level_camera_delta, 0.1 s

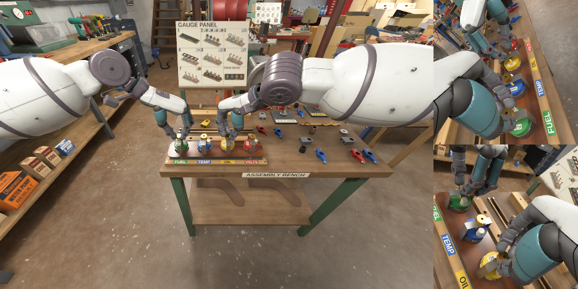R 42 344 425, -4 100 4, -61 -5 79, 9, tips 20 43 152, 34 73 154, 9 73 154. L -132 344 426, 4 100 3, -97 5 -25, 10, tips 22 -42 154, 33 -72 154, 8 -73 155. Base. Head 0 43. Camera 451, 0 68 73, 100 0 0

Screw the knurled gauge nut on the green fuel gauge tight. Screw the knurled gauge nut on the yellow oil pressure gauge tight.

R498501500500540499491t504510498i499497499m500496498 L500502500499540500490t500488497i499504499m500505498 B500500500
